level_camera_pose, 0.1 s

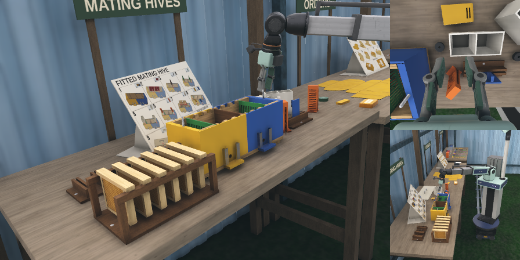R 239 248 1200, -15 97 17, 74 0 67, 34. Camera 408, -3 31 95, 100 10 0
R560562550485597517574500567034

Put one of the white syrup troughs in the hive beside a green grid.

R563566560497600503574500567034
